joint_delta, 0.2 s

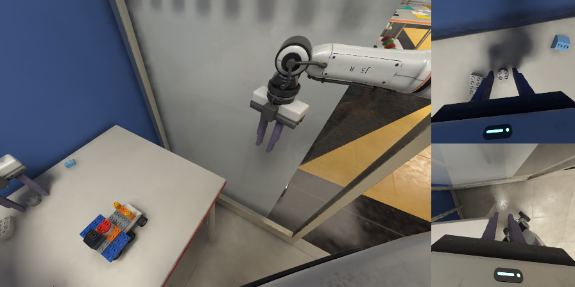R joints 97 54 -96 106 -86 89 -69, 449 -260 178, 0 1 -100, -87 -50 0, 28. L joints 74 49 -90 43 -88 75 -142, 545 513 19, 0 0 -100, 71 -71 0, 53. Torso joints 394. Base. Head -15 47. Camera 147 -21 563, 66 -18 -73, -26 -97 0

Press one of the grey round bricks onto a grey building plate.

L499504501505500497502460 B500500500 E501500
